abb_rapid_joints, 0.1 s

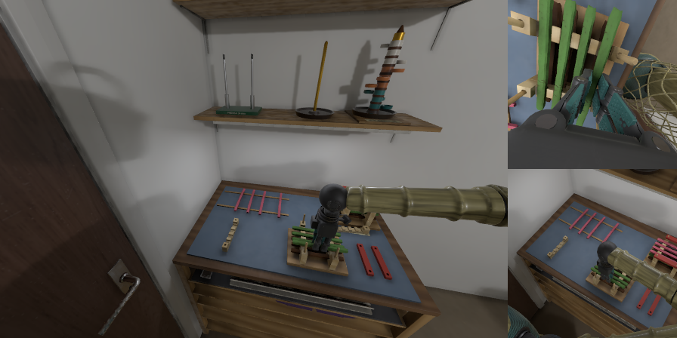R joints 121 69 52 134 -88 -76 -11, 523 -306 115, 0 -1 -100, -95 31 0, 13. Torso joints 671. Base. Camera 140 -11 693, 86 -9 -51, -11 -99 0
MoveAbsJ [121.1,68.6,51.7,133.8,-88.3,-76.5,-10.8], vmax, fine, tool0;
g_MoveTo 13.4;
Set_torso [670.7];
Set_base [0.0,0.0,0.0];

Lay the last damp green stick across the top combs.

MoveAbsJ [118.9,68.7,52.0,133.8,-90.3,-75.5,-10.4], vmax, fine, tool0;
g_MoveTo 12.4;
